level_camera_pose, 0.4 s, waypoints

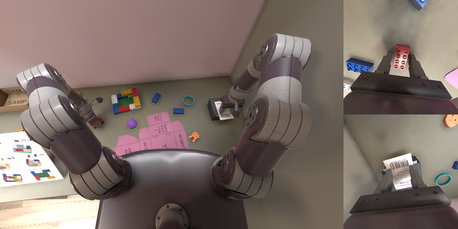R 289 743 399, 0 100 0, -100 0 -6, 46. L -421 827 368, 0 100 0, 67 0 -74, 46. Base. Head 0 63. Camera 845, 0 89 45, 100 0 0
R572686350500600500400500494046 L395707342500600500567500426046 B500500500 E500500

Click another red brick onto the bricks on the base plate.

L395707342500600500567500426000
